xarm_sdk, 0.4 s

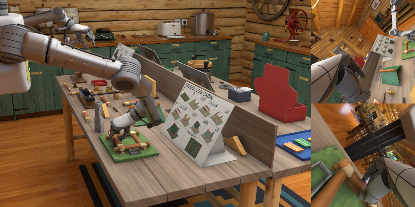R 486 -9 48, -12 43 -90, -99 -3 12, 12, tips 15 32 134, 16 71 135, 7 48 68, -11 46 61. L 501 562 405, 41 -7 -91, -63 70 -34, 21, tips 14 -25 134, 16 -77 135, 6 -47 81, -11 -44 71. Base. Camera 93 -1449 729, 36 88 -32, 93 -38 0
right.set_servo_cartesian([486.2, -8.9, 48.4, 172.5, 25.3, -91.6])
right.set_gripper_position(95)
right.move_thumb(15.4, 31.6, 134.2)
right.move_index(16.2, 70.5, 135.0)
right.move_middle(7.2, 48.3, 68.3)
right.move_ring(-10.7, 46.0, 61.1)
left.set_servo_cartesian([501.3, 561.6, 405.5, -159.6, 13.7, -132.6])
left.set_gripper_position(168)
left.move_thumb(14.4, -24.9, 134.1)
left.move_index(16.4, -76.5, 135.2)
left.move_middle(6.5, -46.7, 80.5)
left.move_ring(-10.8, -43.6, 71.3)
base.move(0.0, 0.0, 0.0)

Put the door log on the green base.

right.set_servo_cartesian([486.1, -8.3, 49.0, 172.6, 25.3, -91.6])
right.set_gripper_position(70)
right.move_thumb(15.4, 32.1, 134.3)
right.move_index(16.2, 70.1, 135.0)
right.move_middle(7.1, 47.8, 68.0)
right.move_ring(-10.7, 46.0, 61.2)
left.set_servo_cartesian([504.7, 567.1, 393.7, -160.0, 14.0, -130.9])
left.set_gripper_position(172)
left.move_thumb(14.4, -24.6, 134.3)
left.move_index(16.1, -76.6, 135.2)
left.move_middle(6.4, -47.2, 80.3)
left.move_ring(-11.0, -43.3, 71.2)
base.move(0.0, -0.1, 0.0)
